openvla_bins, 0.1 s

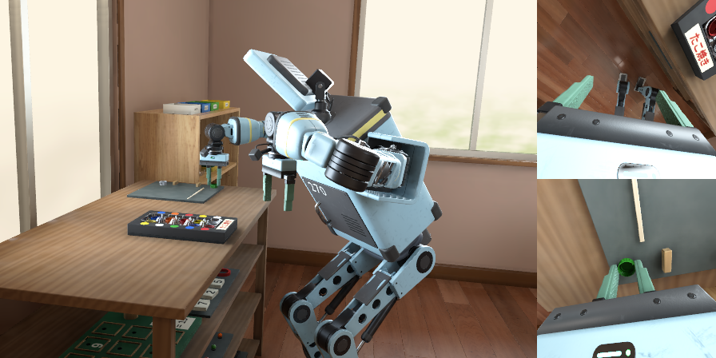R -225 14 2118, -3 98 19, -99 -6 15, 29. L 24 61 1395, -5 98 18, -45 -18 87, 110. Base. Camera 453, 4 -98 -19

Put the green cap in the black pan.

128 123 127 128 128 128 53 128 128 128 128 128 128 255 128 128 128
